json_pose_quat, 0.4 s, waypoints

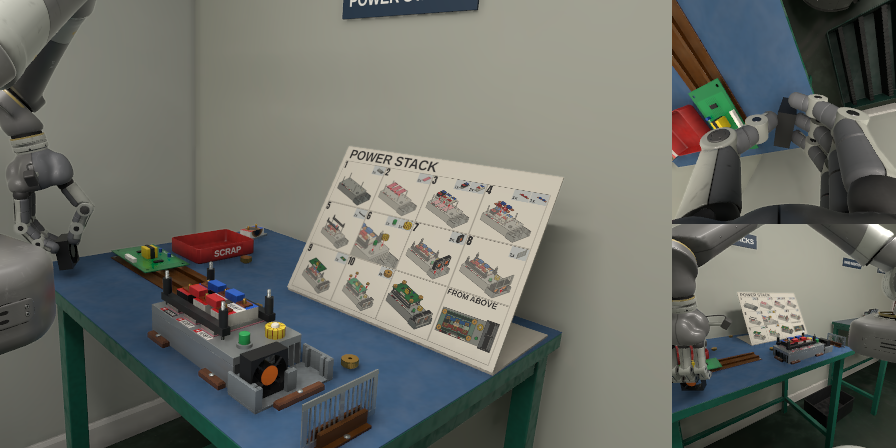R 474 417 82, 18 -15 -97, -73 64 -24, 20, tips 0 -20 174, 30 14 175, 0 24 178, -30 21 178. Base. Camera -133 -564 391, 84 49 -24, 52 -85 6
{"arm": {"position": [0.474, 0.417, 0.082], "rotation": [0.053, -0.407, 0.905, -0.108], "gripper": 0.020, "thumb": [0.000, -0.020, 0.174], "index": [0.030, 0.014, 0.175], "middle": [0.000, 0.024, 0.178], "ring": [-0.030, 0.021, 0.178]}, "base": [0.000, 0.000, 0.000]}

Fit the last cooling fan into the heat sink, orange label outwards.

{"arm": {"position": [0.472, 0.356, 0.161], "rotation": [0.071, -0.217, 0.970, -0.079], "gripper": 0.005, "thumb": [0.000, -0.011, 0.170], "middle": [0.000, 0.012, 0.175], "ring": [-0.030, 0.013, 0.175]}}
